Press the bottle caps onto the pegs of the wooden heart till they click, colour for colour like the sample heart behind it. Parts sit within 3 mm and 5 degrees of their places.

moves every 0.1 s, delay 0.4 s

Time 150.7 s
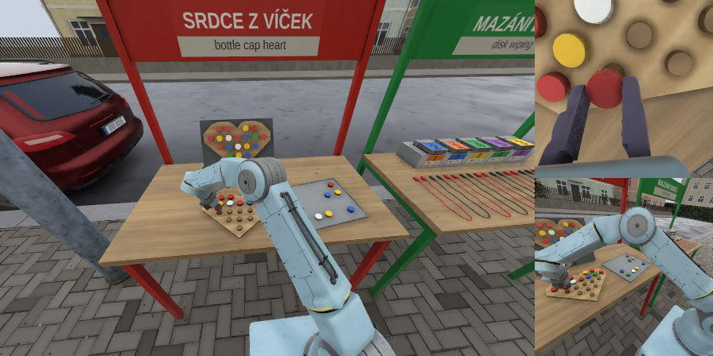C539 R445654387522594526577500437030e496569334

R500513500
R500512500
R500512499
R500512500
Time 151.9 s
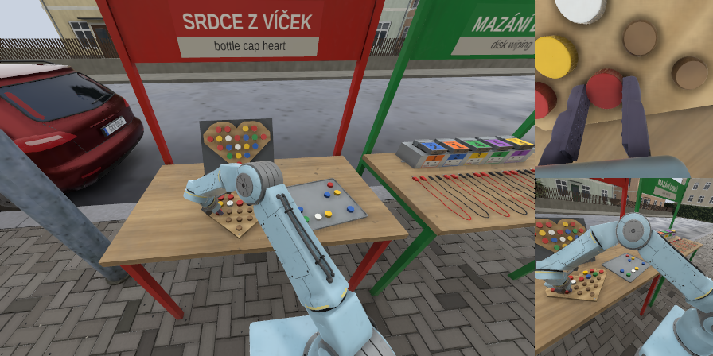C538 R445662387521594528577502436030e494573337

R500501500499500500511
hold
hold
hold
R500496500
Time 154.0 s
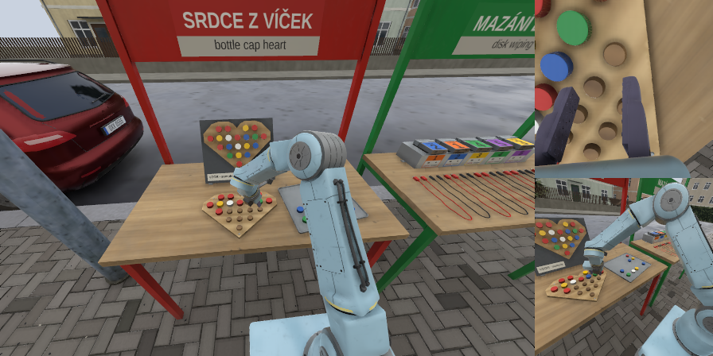C539 R492650389521594527578500437042e527551332

R552501503
R549503503499500500500
R543505503
R532509502
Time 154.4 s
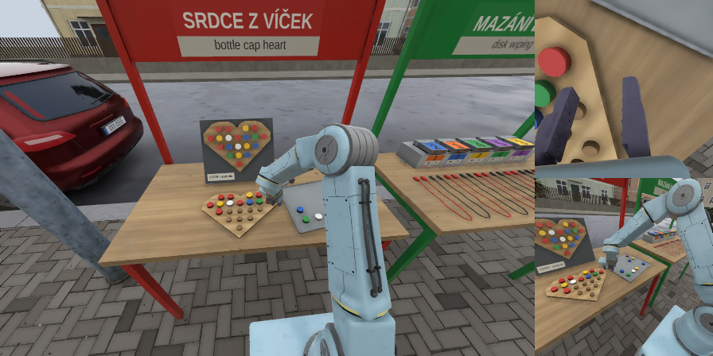C539 R515650391521594527578500437042e540547329

R520512501
R510510500
R504505500
hold
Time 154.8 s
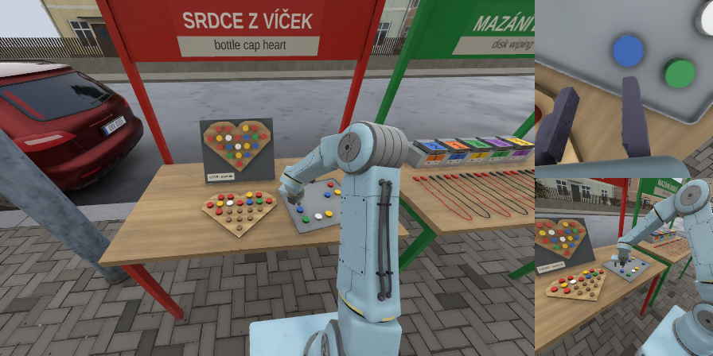C539 R536651392521594527578500437042e550546327

hold
hold
R499508500
R500516499
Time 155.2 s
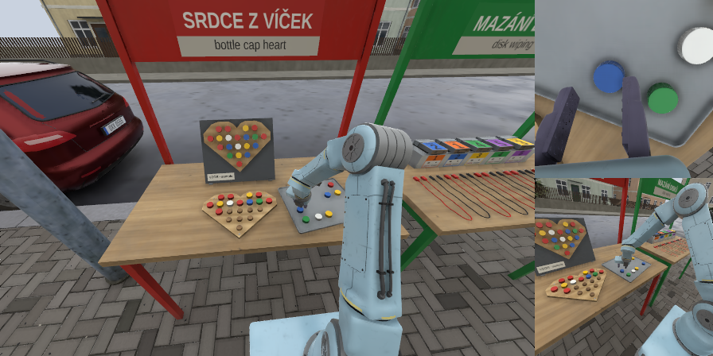C539 R542655393521594526578500437042e553547328

R500517499
R499514499
R499510501
R499506502
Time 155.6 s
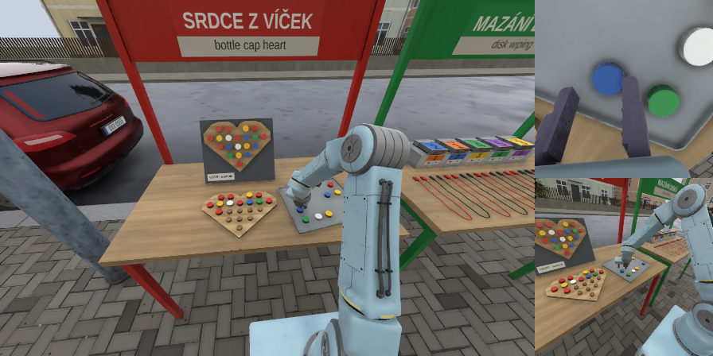C539 R541658393521594526578500437042e552548329

hold
hold
R499500500
hold
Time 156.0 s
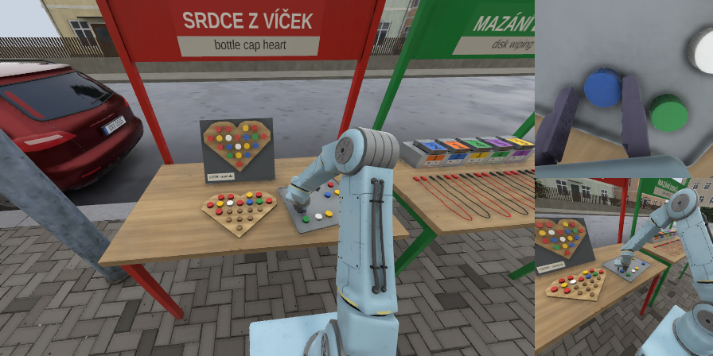C539 R541663393522594526578500437042e551551332

hold
hold
R500500500500500500460
R500500500500500500460
R500500500500500500460
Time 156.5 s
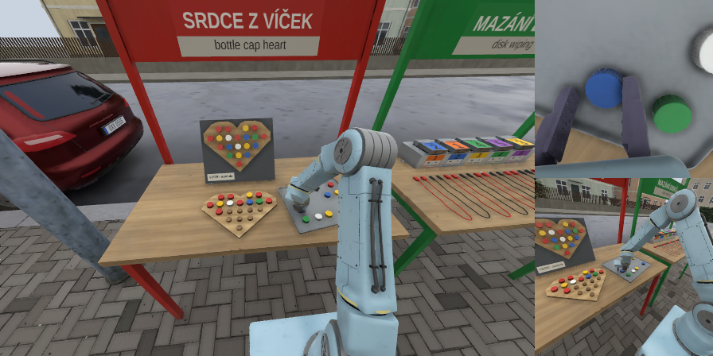C539 R541663393521594526578500437042e551551333

hold
hold
hold
R500496500
R500488500
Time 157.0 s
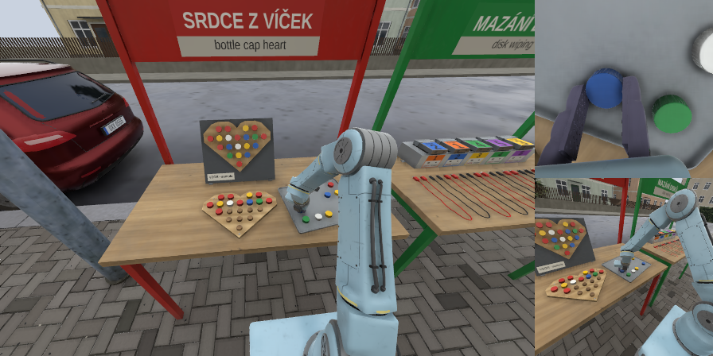C539 R541663393521594526578500437031e551551333

R495481500
R487478499
R474479499
R461483499e485496496
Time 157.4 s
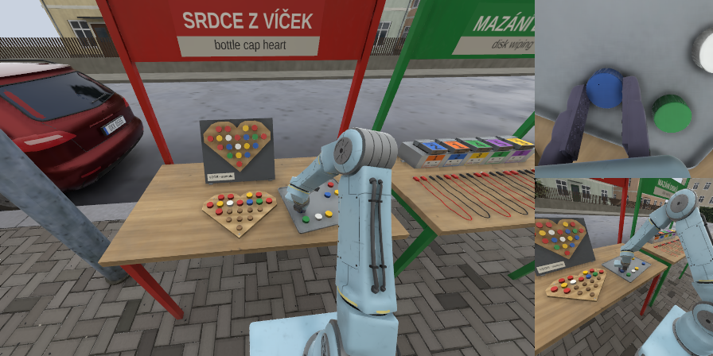C539 R541663393521594526578500437030e551551333

R452488498e479500501
R449493497500501499500e475502504
R448496498
R447498498500500500500
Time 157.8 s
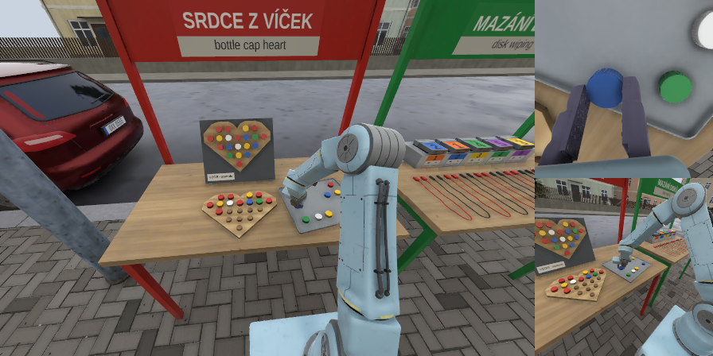C539 R535654393521594527578500437030e549547328

R447499498
R448500498
R447500498
R446500497
